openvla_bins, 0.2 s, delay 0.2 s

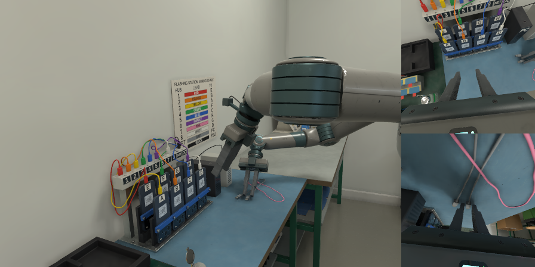R 211 264 1296, -25 84 -48, 91 3 -41, 22. L 64 111 919, -36 81 46, 57 -21 80, 46. Base. Camera 566, -5 -98 -21

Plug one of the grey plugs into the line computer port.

128 128 128 128 128 128 44 128 128 128 128 128 128 92 128 128 128
